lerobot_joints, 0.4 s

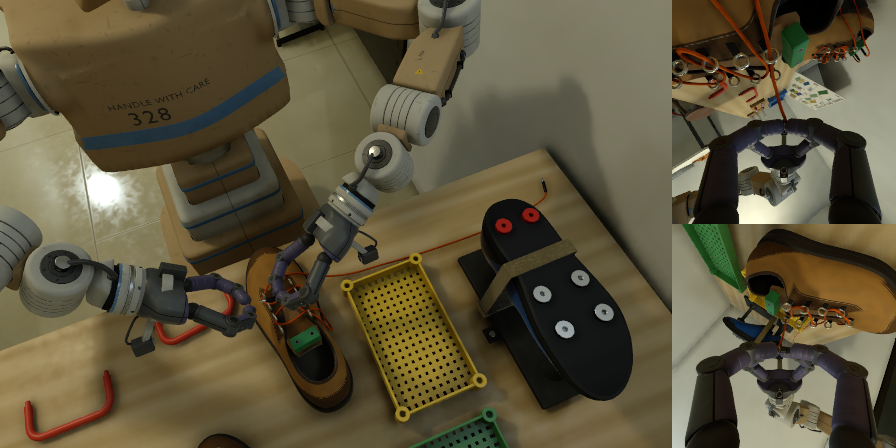R joints 116 26 -94 82 -40 22 -33, 547 -14 173, 28 75 -60, -86 -7 -50, 13, tips 0 -15 130, 0 15 131. L joints 110 34 -97 90 -22 17 -29, 551 17 172, 32 -86 -40, 86 8 51, 0, tips 0 9 130, 0 -7 131. Torso joints 300. Base. Camera 802 30 794, -45 15 -88, 42 91 -5
{"right_j1.pos": 116.0, "right_j2.pos": 26.0, "right_j3.pos": -94.1, "right_j4.pos": 82.3, "right_j5.pos": -40.3, "right_j6.pos": 21.6, "right_j7.pos": -33.3, "right_grip.pos": 10, "right_thumb_x.pos": 0.0, "right_thumb_y.pos": -14.5, "right_thumb_z.pos": 130.3, "right_index_x.pos": 0.0, "right_index_y.pos": 14.6, "right_index_z.pos": 131.1, "left_j1.pos": 109.7, "left_j2.pos": 33.7, "left_j3.pos": -97.0, "left_j4.pos": 90.2, "left_j5.pos": -21.7, "left_j6.pos": 16.8, "left_j7.pos": -29.0, "left_grip.pos": 0, "left_thumb_x.pos": 0.0, "left_thumb_y.pos": 9.5, "left_thumb_z.pos": 129.7, "left_index_x.pos": 0.0, "left_index_y.pos": -7.0, "left_index_z.pos": 130.6, "t1.pos": 299.9, "forward.pos": 0.0, "left.pos": 0.0, "turn_left.pos": 0.0}

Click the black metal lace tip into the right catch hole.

{"right_j1.pos": 117.4, "right_j2.pos": 32.7, "right_j3.pos": -90.6, "right_j4.pos": 90.1, "right_j5.pos": -45.5, "right_j6.pos": 18.4, "right_j7.pos": -21.0, "right_grip.pos": 10, "right_thumb_x.pos": 0.0, "right_thumb_y.pos": -14.5, "right_thumb_z.pos": 130.3, "right_index_x.pos": 0.0, "right_index_y.pos": 14.8, "right_index_z.pos": 131.1, "left_j1.pos": 124.5, "left_j2.pos": 25.7, "left_j3.pos": -99.1, "left_j4.pos": 87.5, "left_j5.pos": -38.4, "left_j6.pos": 11.0, "left_j7.pos": -21.8, "left_grip.pos": 0, "left_thumb_x.pos": 0.0, "left_thumb_y.pos": 1.5, "left_thumb_z.pos": 124.7, "left_index_x.pos": 0.0, "left_index_y.pos": 6.0, "left_index_z.pos": 122.6, "t1.pos": 299.9, "forward.pos": 0.0, "left.pos": 0.0, "turn_left.pos": 0.0}
